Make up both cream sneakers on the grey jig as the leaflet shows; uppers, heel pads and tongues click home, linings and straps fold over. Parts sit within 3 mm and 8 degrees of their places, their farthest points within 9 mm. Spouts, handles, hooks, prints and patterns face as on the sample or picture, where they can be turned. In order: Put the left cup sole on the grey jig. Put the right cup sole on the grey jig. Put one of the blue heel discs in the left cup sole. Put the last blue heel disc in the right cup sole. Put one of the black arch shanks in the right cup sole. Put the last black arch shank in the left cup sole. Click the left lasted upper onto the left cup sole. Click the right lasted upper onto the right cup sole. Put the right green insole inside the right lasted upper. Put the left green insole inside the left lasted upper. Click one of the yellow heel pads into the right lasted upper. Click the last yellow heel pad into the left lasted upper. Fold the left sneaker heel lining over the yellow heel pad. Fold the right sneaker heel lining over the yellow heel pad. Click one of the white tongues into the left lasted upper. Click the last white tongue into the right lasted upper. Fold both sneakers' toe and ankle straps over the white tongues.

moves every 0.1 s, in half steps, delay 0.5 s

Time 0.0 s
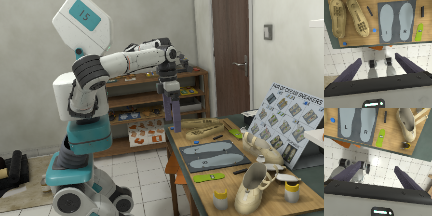C518 R502597493500600500521500402128e447532441 L499594579500600500522500402128e458538640

hold
B500500497
B500500490
B500500480
B500500470
R499500497 L499500497 B500500460
B500500452
B500500444
L501500498 B500500438
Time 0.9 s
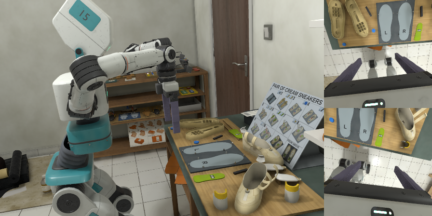C518 R500597491500600500519500402128e446532440 L500594577500600500520500402128e459538640

R498500499 B500500432
B500500428
B500500425
B500500423
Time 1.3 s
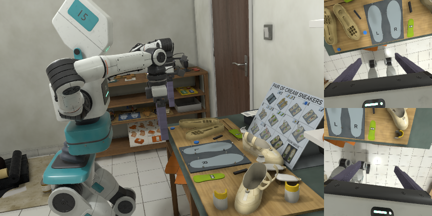C518 R491597476500600500506500400128e432532434 L501594562500600500506500400128e468538631

B500500422
B500500423
B500500425
B500500428
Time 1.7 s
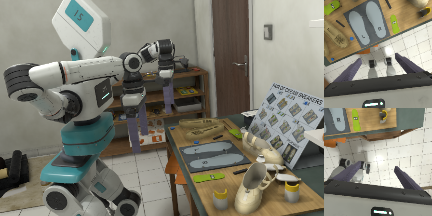C518 R471597457500600500485500401128e405532428 L500595538500600500485500401128e482538613

B500500433
B500500439
B500500446
B500500454
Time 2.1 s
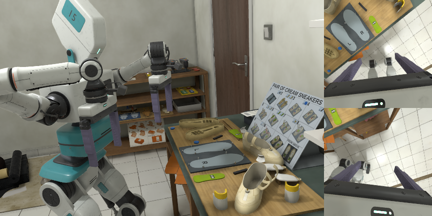C518 R445597441500600500461500408128e374532429 L493595513500600500461500408128e493538589

B500500462
R502500501 L502500501 B500500471
B500500481
B500500492
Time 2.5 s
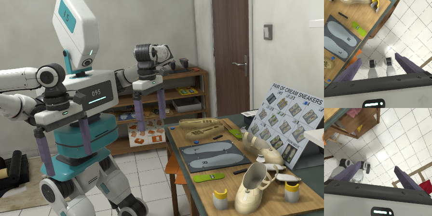C518 R420597433500600500443500418128e347532436 L482595493500600500444500417128e498538567

R503500499 L501500503 B506500499
B520500501
B534500500
B539500499
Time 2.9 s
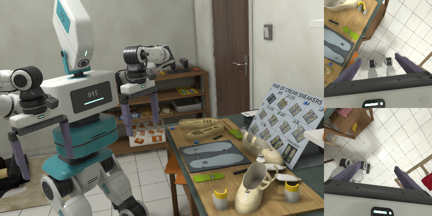C518 R406597430500600500435500424128e333532442 L474594484500600500435500424128e498538554

B532500500
B517500500
B505500503
B502500512
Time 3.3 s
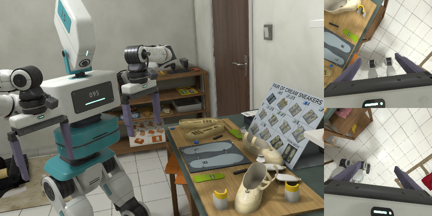C518 R408597428500600500434500425128e334532440 L476594482501600500434500425128e501538551

B506500523
B511500533
R504500500 B516501543
L502500501 B519501552
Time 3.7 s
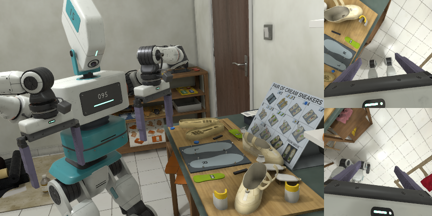C518 R419597418500600500434500425128e345532431 L487595472500600500434500425128e511539542

B521501559
B523501565
B525502571
R502500501 L502500501 B527502574
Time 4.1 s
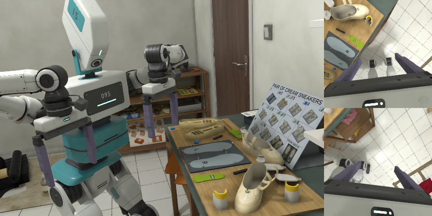C518 R432597418500600500441500420128e354532426 L495594477500600500441500419128e513538547

B527502576
B527502577
B526502576
L499500502 B525502573
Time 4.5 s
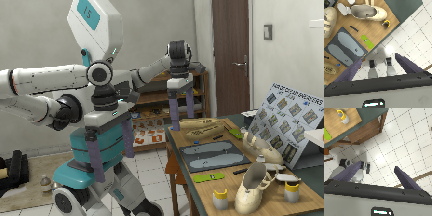C518 R459597419500600500454500411128e384531414 L512594488500600500455500411128e519538562

B524501568
B522501563
B520501556
B517501548
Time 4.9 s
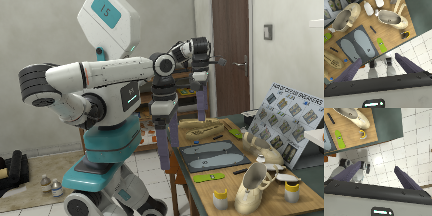C518 R502597431500600500480500402128e426531406 L535594511500600500480500402128e522539582

R498500499 B514501539
L499500497 B510500530
B506500519
R499500497 B503500508
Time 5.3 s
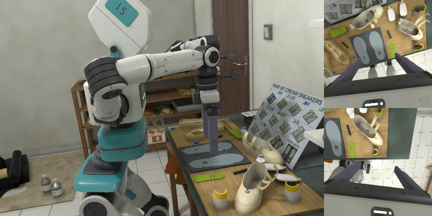C518 R532597448500600500500500400128e465531408 L548595533500600500501500400128e520539600

L499498497
R498500499
hold
R500500500
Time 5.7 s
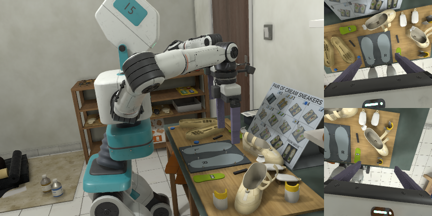C518 R547597459500600500512500401128e487531413 L553595546500600500512500401128e518539610

hold
hold
hold
hold
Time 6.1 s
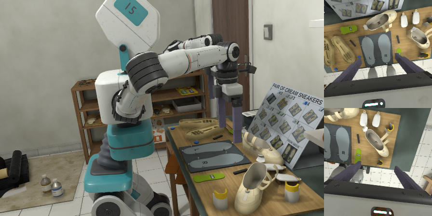C518 R547597460500600500512500401128e489532413 L553594546500600500512500401128e517538611

R503500499503500499500
R505502498506502496500
R507504495507504495500e486510488
R510504494511504492500e480512486
R513504496513504491500e478520482
R517506497517504488500e477526479
R521508499520506487500e474534476
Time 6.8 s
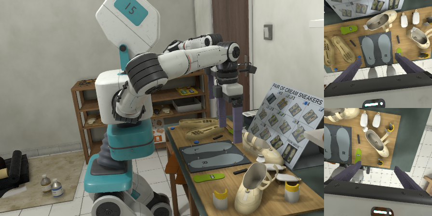C518 R548597460501600501512501401128e489532413 L553594546500600500512500401128e517538611

R521508502521506486500e475540474
R524508505524504483500e474544476
R528508512527504482500e479556476
R530510517529502483500e482562478
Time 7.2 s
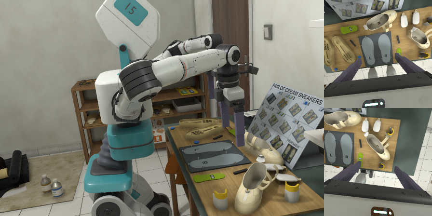C518 R550598459507599510509510401128e485536409 L553594546500600500512500401128e517539611

R532510525530502484500e487566480
R534508535531500482500e495572484
R531508545530498484500e501572489
R529506555530496486500e514574494
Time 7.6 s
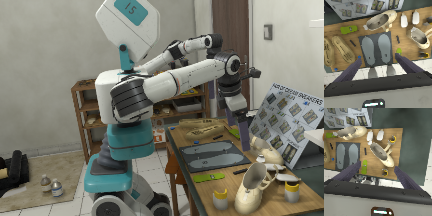C518 R556600460519594528508527404128e479544404 L553594546500600500512500401128e517538611

R526506564530494488500e521576499
R522504572528492494500e533566505
R516504575521490497500e541558512
R512502582519488498500e549552518
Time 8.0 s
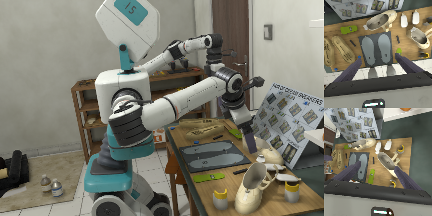C518 R563602466531582549512548413128e476559399 L553594546500600500512500401128e517538611

R504506576513486504500e552540521
R496508565506484510500e556530526
R492510561501484512500e559522530
R488510555494484513500e559508530
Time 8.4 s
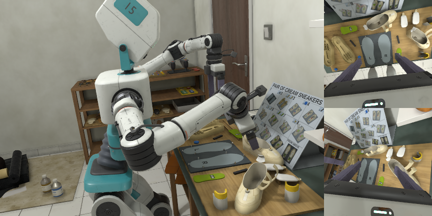C518 R568603480533567566520564426128e481575400 L553594546500600500512500401128e517538611

R486510547489482513500e559492530
R486508542485482513500e560484532
R485508535480484513500e562476538
R486506529478484509500e555472537
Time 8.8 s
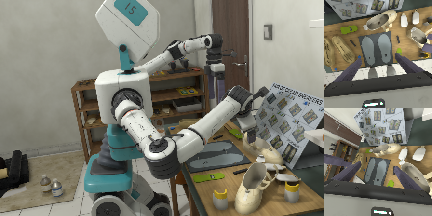C518 R568605497522563575525571434128e493585405 L553594546500600500512500401128e517538611

R489504521475486505500e551464537
R491502513471488504500e546456537
R494498508471490504500e542450537
R496496500470492503500e536448536 Le500500500
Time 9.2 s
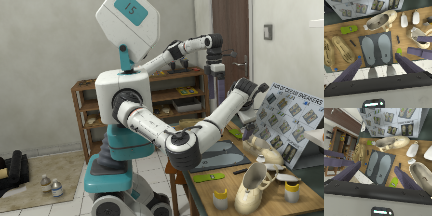C518 R565607507505571570527567431128e507584412 L553594546500600500512500401128e517538611

R499494493469494500500e530448535
R502490487470496498500e522446531
R504488484470498498500e518444531
R507486481470500496500e513446529
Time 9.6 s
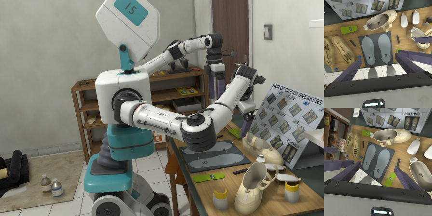C518 R563608511495584554532553421128e518576420 L553594546500600500512500401128e517538611

R509484478473502496500e508454524
R507482477476502495500e506460523
R506482479479502496500e502462519
R507482481482504496500e500464518
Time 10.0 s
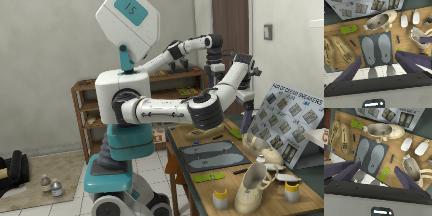C518 R563606510493594533535533412128e525565428 L553594546500600500512500401128e517538611

R506484483484504496500e499470515
R504488487487502498500e500478513
R504490488490502497500e500484509
R502494492495502497500e498488504
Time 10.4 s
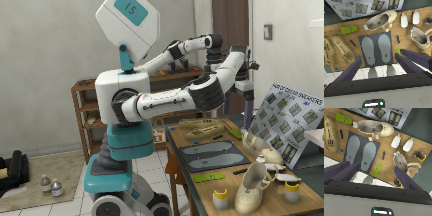C518 R564602505497599513535513407128e527554434 L553594546500600500512500401128e517538611

hold
R500500500
R500500500500500500500
hold
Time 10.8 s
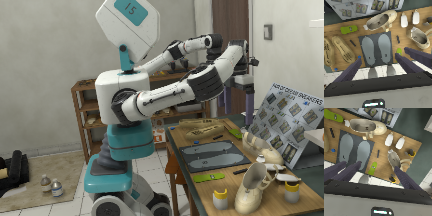C518 R566599501499600502533502406128e527547437 L553594546500600500512500401128e517538611

hold
L500510513500516500500
L498522530500534500500
L497534546500550500500
L498540553500560500478
L498544557500564500500
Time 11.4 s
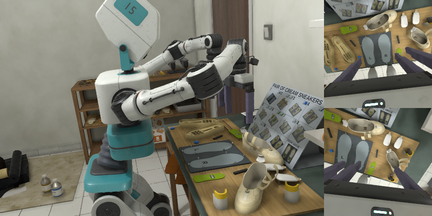C518 R566599500500600500532500405128e527546438 L553594546500600500512500401128e517538611

L497544559500566500500e488530555
L497544559500568500500e485528553
L497544559502568501500
L497544559502568501500
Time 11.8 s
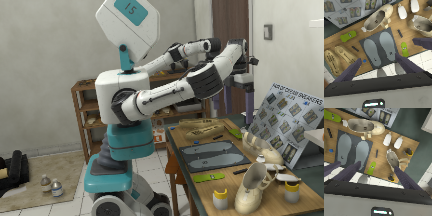C518 R566599500500600500532500405128e527546438 L553600553500600500483500402128e517542617

L497544559500568500500
L497544559500568500500
L497544559501566498500e475528541
L497544559501566498500e470522541
